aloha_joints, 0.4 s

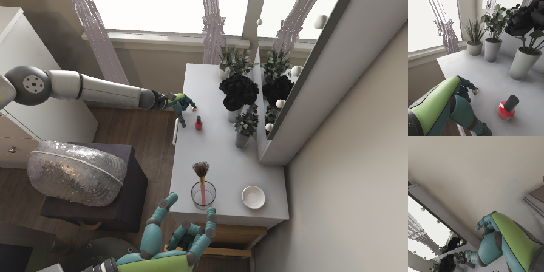R joints 126 37 -132 134 -163 77 21, 557 -104 429, 74 61 -27, 63 -77 -1, 34, tips 15 13 124, 15 80 125, 6 44 74, -10 40 66, -21 39 59. L joints 76 24 -140 37 79 -3 107, 768 321 17, 32 -47 -82, -78 -62 5, 67, tips 15 12 123, 16 -96 126, 6 -44 74, -10 -40 66, -21 -39 59. Camera 526 -188 824, 26 42 -87, 86 -51 2
[1.318, 0.417, -2.435, 0.652, 1.374, -0.049, 1.861, 0.70, 0.015, 0.012, 0.123, 0.016, -0.096, 0.126, 0.006, -0.044, 0.074, -0.010, -0.040, 0.066, -0.021, -0.039, 0.059, 2.202, 0.638, -2.310, 2.334, -2.850, 1.339, 0.370, 0.35, 0.015, 0.013, 0.124, 0.015, 0.080, 0.125, 0.006, 0.044, 0.074, -0.010, 0.040, 0.066, -0.021, 0.039, 0.059]

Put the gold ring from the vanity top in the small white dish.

[1.217, 0.581, -1.980, 0.856, 0.700, -0.250, 2.121, 0.68, 0.015, 0.012, 0.123, 0.014, -0.094, 0.126, 0.006, -0.044, 0.075, -0.010, -0.040, 0.066, -0.021, -0.039, 0.059, 2.202, 0.638, -2.310, 2.333, -2.850, 1.339, 0.370, 0.35, 0.015, 0.013, 0.124, 0.015, 0.080, 0.125, 0.006, 0.044, 0.073, -0.010, 0.040, 0.065, -0.022, 0.039, 0.060]
